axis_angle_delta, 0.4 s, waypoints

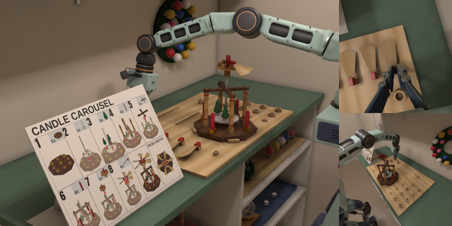R 711 242 55, 5 23 -97, 100 -1 5, 11. Base. Camera -272 1395 649, 55 -76 -35, -81 -59 0

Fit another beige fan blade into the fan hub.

position: 0.0 0.1 1.1; gripper: 0.0
base: 0.0 0.0 0.0
